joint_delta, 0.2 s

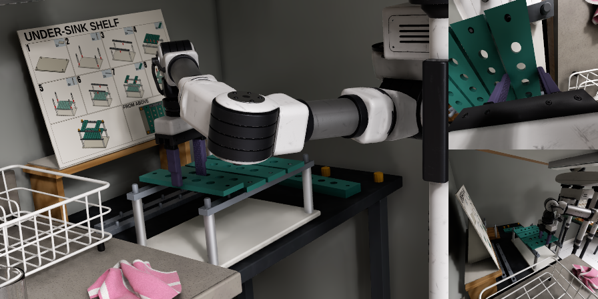R joints -82 95 78 118 80 99 142, 627 163 1017, 0 0 -100, -1 100 0, 57. Torso joints 662. Base. Camera -320 1098 1406, 65 -72 -25, -75 -65 -9

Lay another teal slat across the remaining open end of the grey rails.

R499496506503507496500490
